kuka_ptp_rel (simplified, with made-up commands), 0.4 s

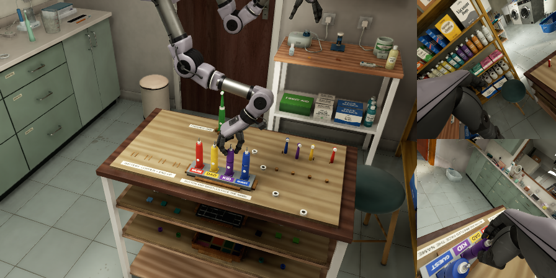R joints 19 4 61 -13 -112 151, 391 -380 147, 1 0 -100, -91 -42 -1, 23, tips 14 27 124, 22 65 125, 5 64 126, -12 43 55, -28 40 50. L joints 24 2 120 2 -107 1, 520 279 461, 0 0 -100, -100 0 0, 96, tips 15 12 123, 26 -105 124, 5 -106 125, -16 -106 122, -40 -102 103. Torso joints 781. Base. Camera 679 -1402 953, -28 77 -58, 94 35 0

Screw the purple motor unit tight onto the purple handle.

R: PTP_REL {A1 -4.15, A2 -1.95, A3 4.61, A4 -9.26, A5 4.81, A6 -14.28}
R: GRIP(32.3)
R: SET_thumb({thumb_x 0.5, thumb_y -3.8, thumb_z -0.1})
R: SET_index({index_x 0.1, index_y 4.9, index_z 0.2})
R: SET_middle({middle_x 0.0, middle_y 6.0, middle_z 0.1})
R: SET_ring({ring_x -0.2, ring_y -0.4, ring_z 4.7})
R: SET_little({little_x 0.6, little_y -1.9, little_z 5.1})
L: PTP_REL {A1 -0.08, A2 0.09, A3 0.10, A4 0.07, A5 -0.06, A6 0.03}
